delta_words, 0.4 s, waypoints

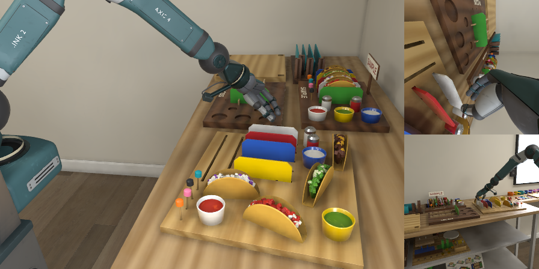R 169 394 843, 57 74 -35, 41 12 91, 20, tips 16 29 124, 22 64 125, 4 64 125. Base. Camera 495, -3 46 89, 100 6 0

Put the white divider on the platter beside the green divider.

R right 2 down 44 tipaway 0 open 1t500500500i499500499m500500500 B500500500
